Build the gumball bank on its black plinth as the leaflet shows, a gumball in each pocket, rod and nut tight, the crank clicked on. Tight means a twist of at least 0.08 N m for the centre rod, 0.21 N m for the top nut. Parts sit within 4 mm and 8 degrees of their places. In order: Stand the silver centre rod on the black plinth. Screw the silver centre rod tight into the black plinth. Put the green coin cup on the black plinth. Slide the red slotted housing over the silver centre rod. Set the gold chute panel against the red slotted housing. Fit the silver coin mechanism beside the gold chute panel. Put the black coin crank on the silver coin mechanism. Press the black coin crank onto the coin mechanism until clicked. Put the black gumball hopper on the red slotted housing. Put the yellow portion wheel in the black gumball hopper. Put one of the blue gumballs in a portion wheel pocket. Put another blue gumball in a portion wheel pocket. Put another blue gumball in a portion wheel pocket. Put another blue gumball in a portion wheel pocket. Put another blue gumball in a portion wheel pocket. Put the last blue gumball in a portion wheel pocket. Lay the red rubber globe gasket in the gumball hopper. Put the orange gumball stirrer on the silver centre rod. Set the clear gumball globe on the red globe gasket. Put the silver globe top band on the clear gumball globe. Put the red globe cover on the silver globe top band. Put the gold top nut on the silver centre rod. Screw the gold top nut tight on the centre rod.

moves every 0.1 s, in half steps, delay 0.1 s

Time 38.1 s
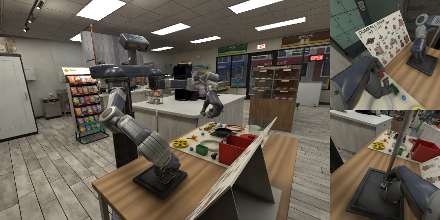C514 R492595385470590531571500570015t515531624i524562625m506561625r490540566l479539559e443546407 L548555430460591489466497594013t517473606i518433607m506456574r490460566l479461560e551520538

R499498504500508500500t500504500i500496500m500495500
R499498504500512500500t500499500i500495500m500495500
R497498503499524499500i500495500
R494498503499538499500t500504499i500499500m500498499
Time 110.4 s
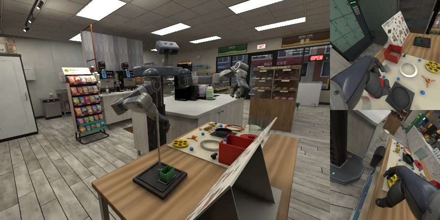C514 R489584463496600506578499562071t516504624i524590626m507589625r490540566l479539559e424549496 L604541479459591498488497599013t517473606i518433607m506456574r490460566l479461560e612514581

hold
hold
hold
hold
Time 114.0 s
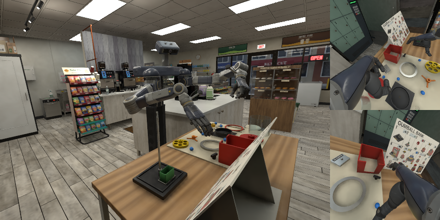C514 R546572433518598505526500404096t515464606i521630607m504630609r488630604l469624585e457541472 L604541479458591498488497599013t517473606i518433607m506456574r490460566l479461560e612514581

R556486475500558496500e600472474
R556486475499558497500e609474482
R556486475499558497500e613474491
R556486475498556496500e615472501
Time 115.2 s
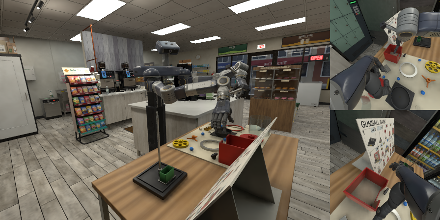C514 R572566419519597485440500420096t515464606i521630607m504630609r488630604l469624585e504529473 L604541479458591498488497599013t517473606i518433607m506456574r490460566l479461560e612514581

R521538487
R525550484
R522552485
R513550494
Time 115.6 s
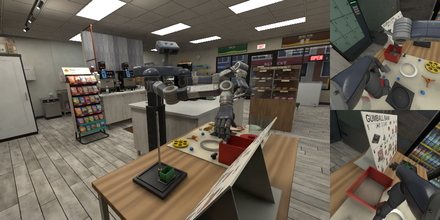C514 R577575416519597486441500419096t515464606i521630607m504630609r488630604l469624585e511532477 L604541479458591498488497599013t517473606i518433607m506456574r490460566l479461560e612514581

R504542500
R499522502
hold
hold
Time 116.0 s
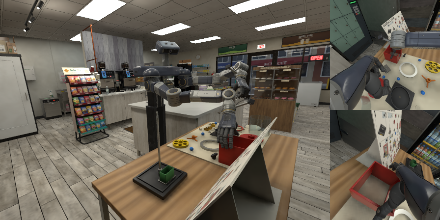C514 R578582415519597486441500420096t515464606i521630607m504630609r488630604l469624585e512534478 L604541479458591498488497599013t517473606i518433607m506456574r490460566l479461560e612514581

hold
Rt500505505i500494505m500495505r500496505l502495506
hold
Ri500494504m500494504r500495504l502495505
Rt500503502i500495504m500494504r500494505l501495505
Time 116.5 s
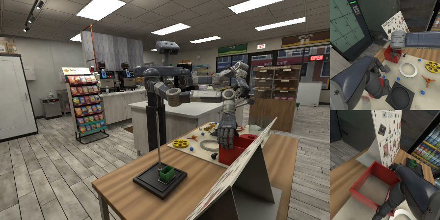C514 R578582415519597486441500420096t515468610i521624612m504626613r488627609l471619590e512534478 L604541479458591498488497599013t517473606i518433607m506456574r490460566l479461560e612514581

Rt500503502i500496504m500494504r500494504l500495505
Rt500503502i500496503r500495504l500499501
Rt500503502i500499500m500495503r500494504
Rt500503502i500500499m500496503
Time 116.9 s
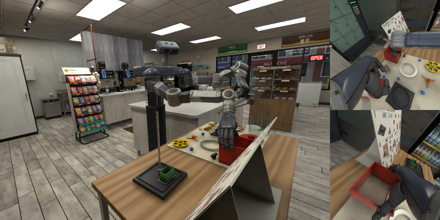C514 R578582415519597485441500420096t515471613i521621615m504619617r488620613l472615594e512534478 L604541479458591498488497599013t517473606i518433607m506456574r490460566l479461560e612514581

Rm500496503r500495503
Rt500499500m501500500
Rt500507504i500494503m500497500r500498501
R500500504t501520509i500488506m500493501r500496501l500499501
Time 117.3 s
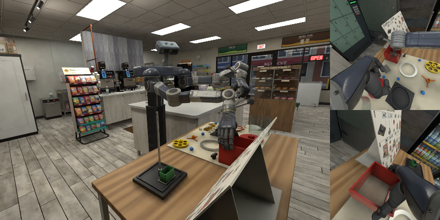C514 R578582415519597485441500420096t515474615i521620615m504617619r488616616l472615594e512534478 L604541479458591498488497599013t517473606i518433607m506456574r490460566l479461560e612514581

Rt501529510i499483506m500490502r500495502
Rm500490502l500498501
Rt501529507i500481507m500486504r500495502l500498501
hold
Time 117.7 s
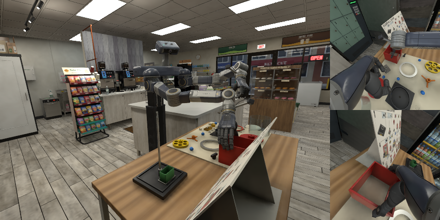C514 R578582415519597486441500419096t516480618i521617616m504616619r488615616l472614595e512534478 L604541479458591498488497599013t517473606i518433607m506456574r490460566l479461560e612514581

Rt500527507r500494502l500499501
Ri500481507
hold
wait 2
Rt499525506l499498502
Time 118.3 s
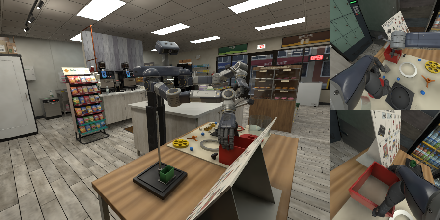C514 R578582415519597485441499420096t516481619i521617616m504615620r488614617l472613596e513534478 L604541479458591498488497599013t517473606i518433607m506456574r490460566l479461560e612514581

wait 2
R501480503
R501458503
R498442503e501468494
R495442504
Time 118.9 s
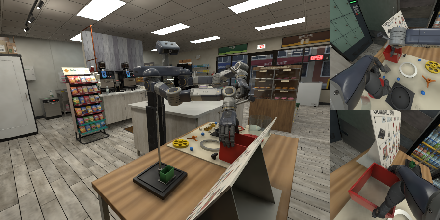C514 R579576415519597486441500419096t515479618i521615618m503613621r488613617l472613596e512531477 L604541479458591498488497599013t517473606i518433607m506456574r490460566l479461560e612514581

R494460503
R496482502
Rt498527507i500485505m502490502l500498501
hold
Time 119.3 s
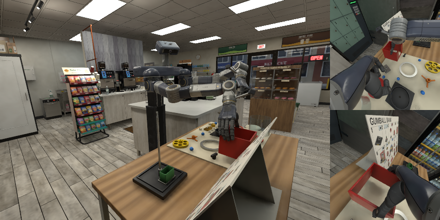C514 R578571415519597486441500420096t515479618i521615618m504613621r488613617l472612597e512528476 L604541479458591498488497599013t517473606i518433607m506456574r490460566l479461560e612514581

R497492505499500497500
R487476515497500494500t499527507r500496502l500497502
R472458528495500493500
R461438540493500489500
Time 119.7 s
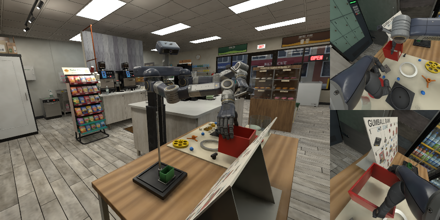C514 R576567418522596484441500419096t515479618i521615618m504613621r488613618l472612597e506529474 L604541479458591498488497599013t517473606i518433607m506456574r490460566l479461560e612514581

R453424549490500485500i499485505r500495502l500497503
R451420553490500485500e434490478
R451420553492500486500t500527507r500494502l500498502
R451418550493498489500m501490502l500499500
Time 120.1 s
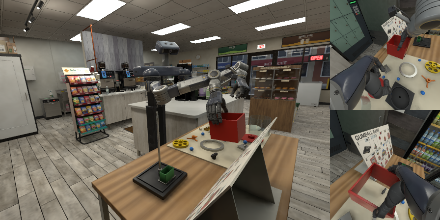C514 R566550428533592477441501419096t515479618i521615618m504613621r488612618l472612597e491528468 L604541479458591498488497599013t517473606i518433607m506456574r490460566l479461560e612514581

R449416545494498490500l500496502
R446414529496498491500e461470492
R440414507497500494500e443440491
R439422479498500496500e436424495
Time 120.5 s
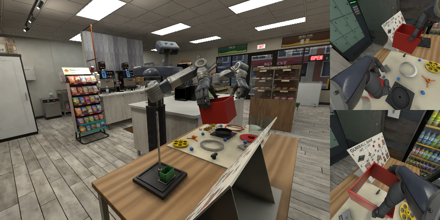C514 R554532433539589474442502419096t516478618i521615618m504613621r488612618l472610598e480520466 L604541479458591498488497599013t517473606i518433607m506456574r490460566l479461560e612514581

R442434453e444442500
R446446432501498498500t497527507i500486505l499499501e457468503
R450454423e470478504
R447460424e475482504
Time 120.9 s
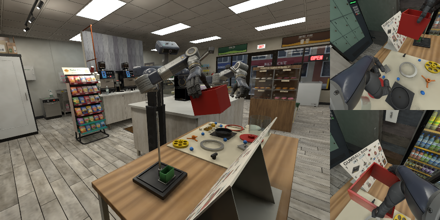C514 R542521419539589475443503418096t516479618i521615618m504613621r487612618l472611598e469511467 L604541479458591498488497599013t517473606i518433607m506456574r490460566l479461560e612515581

R441460427499500502500e474482506
R431460435t496527507e471482506
R423462445499500502500e477492503
R416464454501500503500e480498502
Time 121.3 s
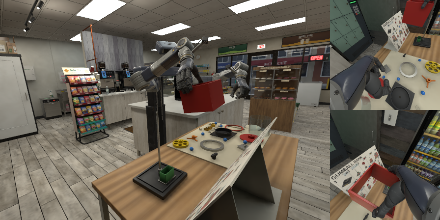C514 R528513403538589476443502418096t515478618i521615618m504613621r487612618l472611597e463508468 L604541479458591498488497599013t517473606i518433607m506456574r490460566l479461560e612514581

R411468463501498505500e480500502
R409470469503498506500e478504506
R407470472503500506500e484500504
R406468476502500508500e492502502
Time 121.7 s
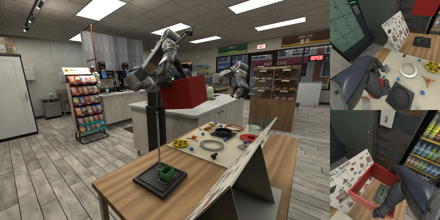C514 R507508394534592480444502417096t514478618i521615618m504613621r487612618l472612597e458508469 L604541479458591498488497599013t517473606i518433607m506456574r490460566l479461560e612515581

R407470477502500508500e500504500
R420490479503500506500
R436514484501500505500
R463542493501500503500
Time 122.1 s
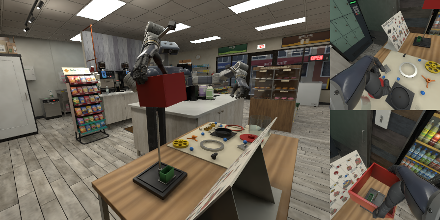C514 R489506389529594482444501417096t514478618i521615618m504613621r487612618l472612597e455510469 L604541479458591498488497599013t517473606i518433607m506456574r490460566l479461560e612515581

R488562500
R500572504t499528507i500487505r501494502
R501572505
R500572507e483552509
